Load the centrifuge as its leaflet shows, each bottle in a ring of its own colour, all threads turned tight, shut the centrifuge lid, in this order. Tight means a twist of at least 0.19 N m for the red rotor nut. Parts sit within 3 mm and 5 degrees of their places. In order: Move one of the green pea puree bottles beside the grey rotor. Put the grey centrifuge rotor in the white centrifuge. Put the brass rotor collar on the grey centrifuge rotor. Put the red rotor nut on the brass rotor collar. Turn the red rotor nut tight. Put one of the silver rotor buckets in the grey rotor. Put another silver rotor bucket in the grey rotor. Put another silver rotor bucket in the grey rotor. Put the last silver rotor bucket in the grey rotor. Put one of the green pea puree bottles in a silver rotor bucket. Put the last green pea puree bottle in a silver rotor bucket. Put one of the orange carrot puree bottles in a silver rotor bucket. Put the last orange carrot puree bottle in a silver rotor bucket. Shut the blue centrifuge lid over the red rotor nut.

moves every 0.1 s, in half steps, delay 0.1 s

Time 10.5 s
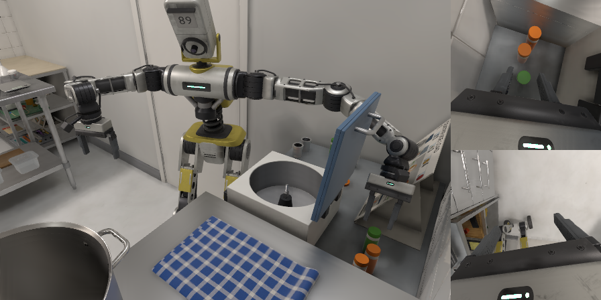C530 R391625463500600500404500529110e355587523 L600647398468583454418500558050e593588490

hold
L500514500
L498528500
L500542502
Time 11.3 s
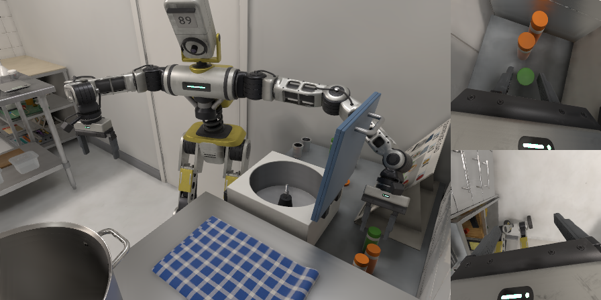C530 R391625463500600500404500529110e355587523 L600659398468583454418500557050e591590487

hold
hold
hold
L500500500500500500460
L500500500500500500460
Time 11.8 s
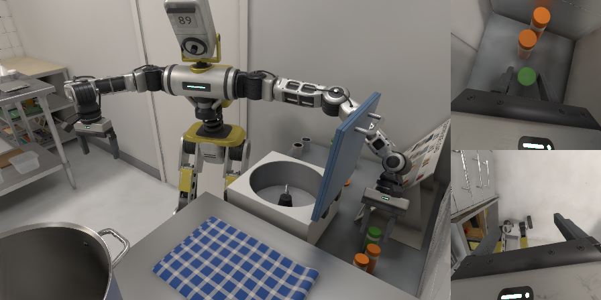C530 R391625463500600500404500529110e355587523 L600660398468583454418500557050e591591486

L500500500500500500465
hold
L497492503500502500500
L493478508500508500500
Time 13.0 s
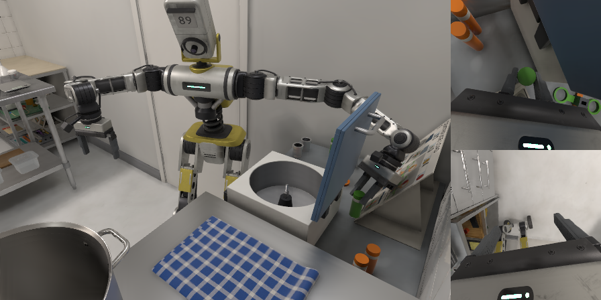C530 R391625463500600500404500529110e355587523 L599649431447583486475500597033e598590501

L488504634502552502500
L463506629500552502500
L441506622500554500500
L426508612500556500500
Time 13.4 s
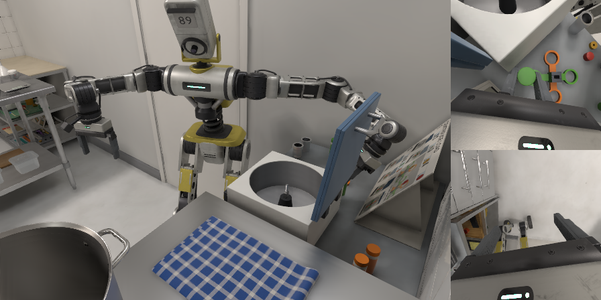C530 R391625463500600500404500529110e355587523 L594650459445583507514500599033e601592520

L422510609500556502500e495504571
L424512611500556502500e492502567
L431516607502554502500e491498561
L442516601502548502500e490492549
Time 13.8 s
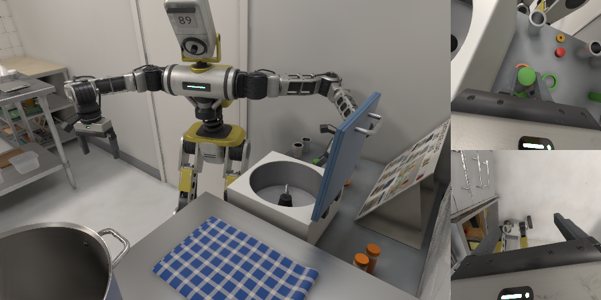C530 R391625463500600500404500529110e355587523 L578652482453584528553501585033e600593536

L454516582502540502500e491494543
L468514558502528502500
L481512533500516500500
L493506514500506500500
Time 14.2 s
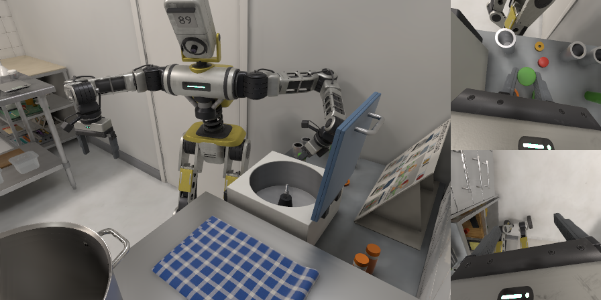C530 R391625463500600500404500529110e355587523 L570656498462583541573500568033e599592544

hold
hold
hold
L498508502497500497500
L497514503497500495500
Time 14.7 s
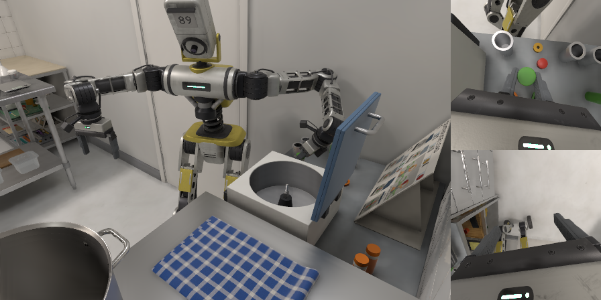C530 R391625463500600500404500529110e355587523 L569656499462583541574500568033e598591545

L497518503497500497500
L498518500498500498500
L500512500
hold
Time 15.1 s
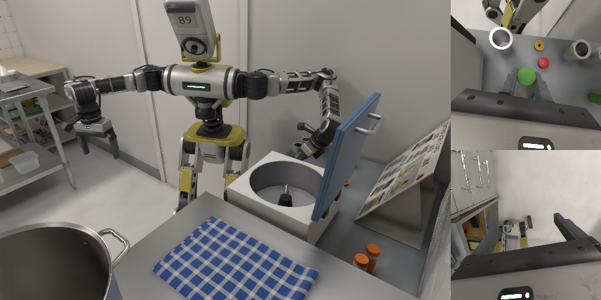C530 R391625463500600500404500529110e355587523 L569659499464585540574500567033e598591546

L500502500
hold
L500502500500500498513
hold
hold
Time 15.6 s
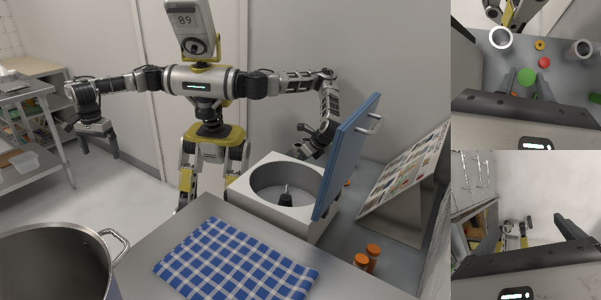C530 R391625463500600500404500529110e355587523 L569660499465585539574499568046e598591546

hold
R498500502 L500498500
R490500512500504500500 L500484500
R477498528500508500500 L500466500
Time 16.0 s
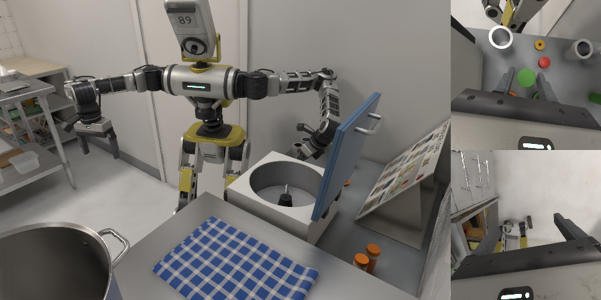C530 R391625463500600500404500529110e355587523 L569660499465585539574499568046e598591546

R461498547500512500500 L495446497500504500500
R448500563500516500500 L486432491498508500500e503480497
R445500567500518500500e482500547 L466422477494516499500e507476476
R449500565502518500500e478500577 L447420463489526498500e511472448
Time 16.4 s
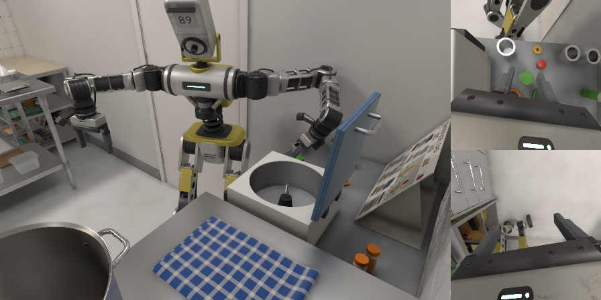C530 R382625474500600500408500539110e350587534 L567647498467586539576500565046e598589547

R460502550500514500500 L431428448487530497500
R472502533500508500500 L421440440487532497500
R487502515 L415458431485532495500
L410472426482528494500
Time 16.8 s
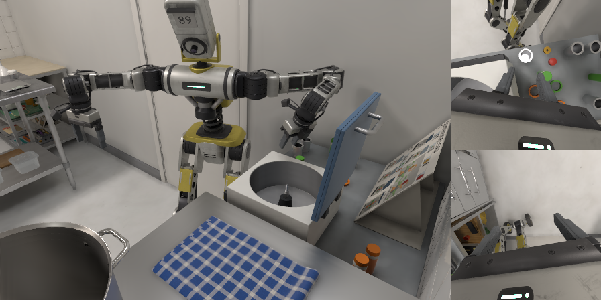C530 R374625484500600500412500547110e347588548 L552633486478591536589503545046e601586531

L408480424480526492500
R500500500 L407486422478526493500
L407490420478526493500
Re498500500 L407492420478526493500e434498369
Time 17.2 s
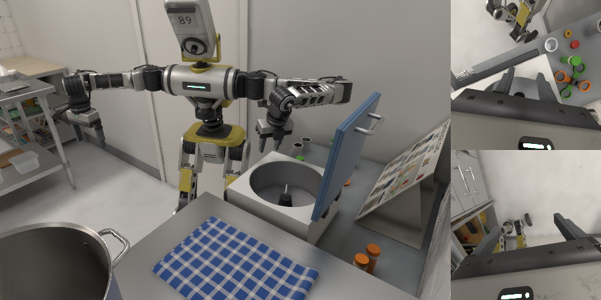C530 R374625484500600500411500547110e347588548 L532629470491596525597503526046e597587500

L407492420476526495500e426492385
L409490420474524495500e420492399
L416490426477522497500e420492417
L427490436481520498500e431488437
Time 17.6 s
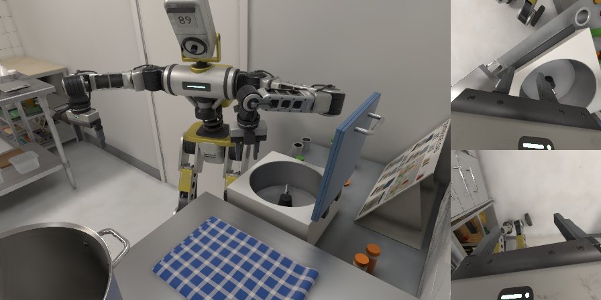C530 R374625484500600500411500546110e347588548 L511626453498600510600501507046e581586473

L447492452485516499500
L464496467489510498500
L484500481494504499500
L494500493496502501500
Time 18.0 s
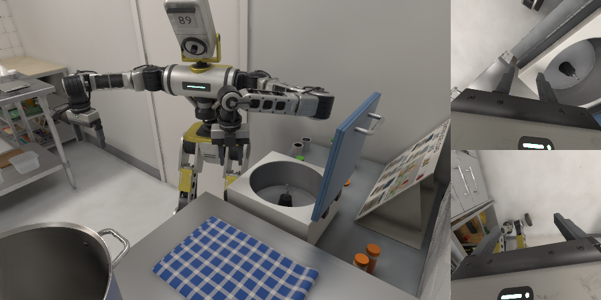C530 R374625484500600500411500547110e347588548 L501625444501600501600499496046e569584463

hold
hold
B500500499
B500500491
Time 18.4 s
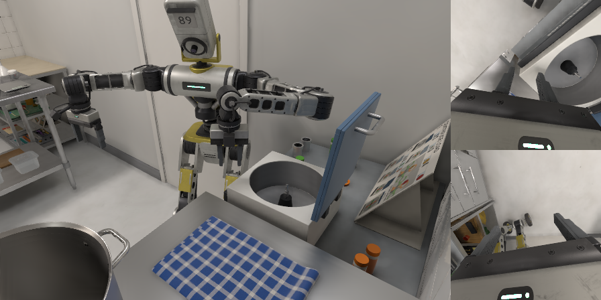C530 R374625484500600500411500546110e347588548 L500625444500600500600500496046e568584463

B500500477
R498500502500502500500 B500500460
L498500500 B500500447
R499500502 L498500501 B500500437
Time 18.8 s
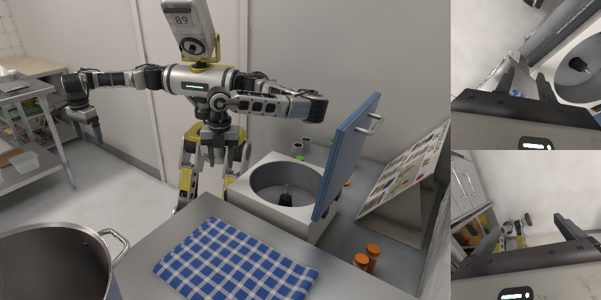C530 R369625493500600500416500555110e347588557 L491625442500600500599500487046e563584457

B500500432
B500500431
B500500436
L500500500 B500500444
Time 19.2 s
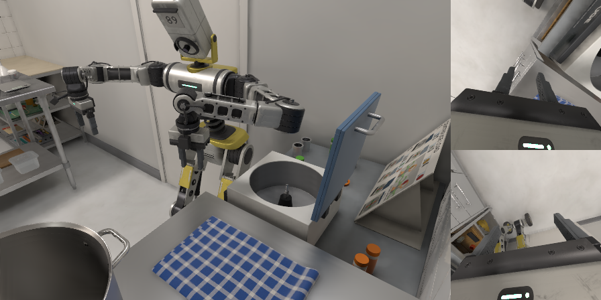C530 R360625514500600500427500569110e350588583 L471625442500600500595500470046e542584442

B500500457
B500500472
L502500499 B501500488
R500500497 L503500498 B507500498
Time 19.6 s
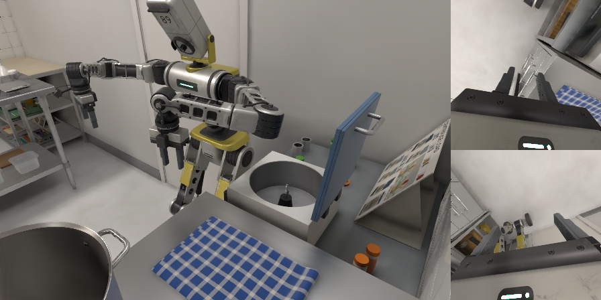C530 R355625531500600500438500578110e356588600 L455625444500600500590500457046e526584434

B519500502
L499502498 B534500501
B546500500
B555500500
